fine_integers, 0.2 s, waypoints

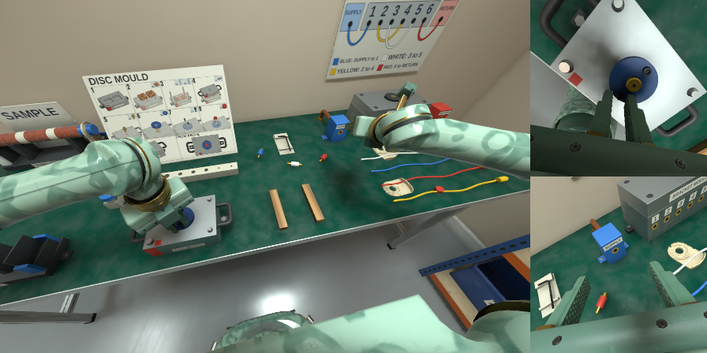R 553 -389 172, 76 -32 -56, -39 -92 -1, 77. L 400 150 87, 0 0 -100, 53 -85 0, 16. Base. Head -12 51. Camera 184 -16 488, 62 -13 -78, -21 -98 0
55304,-38905,17249,25789,-5373,13661,7733,39964,14988,8734,-30200,-8600,0,1645,0,0,0,-2077,8889

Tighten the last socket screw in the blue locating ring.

55306,-38912,17247,25793,-5373,13659,7733,40082,14847,8798,-28761,-12593,10,1645,3,-3,-1,-2069,8891
